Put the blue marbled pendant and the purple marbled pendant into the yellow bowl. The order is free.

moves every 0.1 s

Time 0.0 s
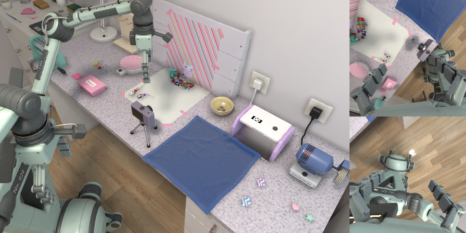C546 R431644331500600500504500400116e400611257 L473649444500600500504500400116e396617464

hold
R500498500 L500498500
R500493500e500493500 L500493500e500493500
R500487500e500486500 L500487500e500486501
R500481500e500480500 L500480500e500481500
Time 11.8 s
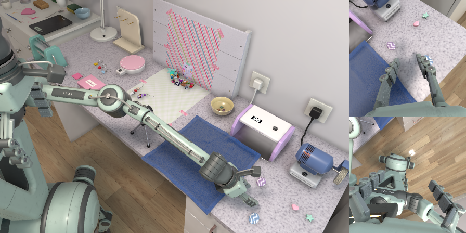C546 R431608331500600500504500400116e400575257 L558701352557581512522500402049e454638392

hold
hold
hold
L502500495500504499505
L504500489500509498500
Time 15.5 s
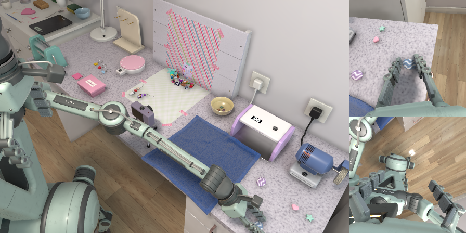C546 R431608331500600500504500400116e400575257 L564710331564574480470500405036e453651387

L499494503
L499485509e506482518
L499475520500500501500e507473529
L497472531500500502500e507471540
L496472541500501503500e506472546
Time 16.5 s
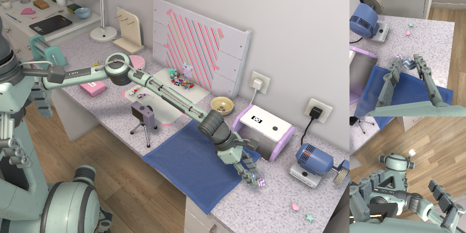C546 R431608331500600500504500400116e400575257 L561690362560578481470500405035e454630424

L496484552501500504500e491491535
L495485552501500504500e490494534
L496485552501500503500e489493531
L496486552501500503500
L496487552501500504500
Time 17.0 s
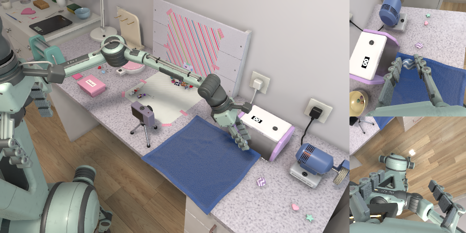C546 R431608331500600500504500400116e400575257 L558681393555582482470499405035e448626442

L496488552501500504500
L495490553502500503500e490497521
L495491552501500503500e489497519
L496492553501500503500e490501517
L496495553501500503500e492503515
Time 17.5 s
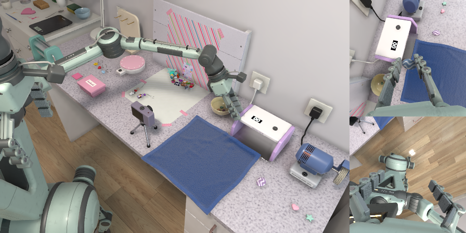C546 R431608331500600500504500400116e400575257 L555675422550585483469499405035e442626454

L495499553501499503500e493503513
L495502553501499503500e495505510
L496508552502500503500e496509507
L496515549502500503500e498512505
L497525542e499514505
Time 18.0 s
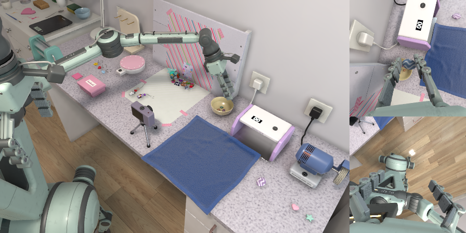C546 R431608331500600500504500400116e400575257 L552678451545588485470499405035e440630459

L498533533501500502500e500516502
L498533519e500516502
L499528508e500512502
L500516503
hold
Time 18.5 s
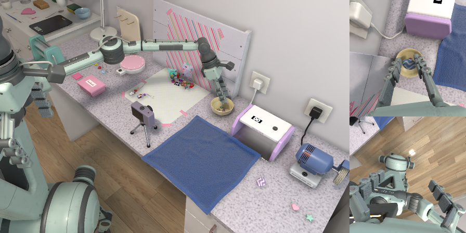C546 R431608331500600500504500400116e400575257 L551692461543589486470499405035e440637460

L500499499
hold
L500502500
L500510500
L500519499
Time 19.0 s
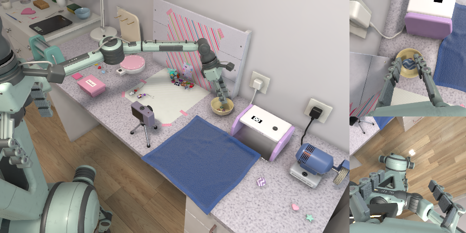C546 R431608331500600500504500400116e400575257 L551694461543589486470499405035e440638460

L501525499
L500525500
L500520500
L500514500500500500510
L500508500
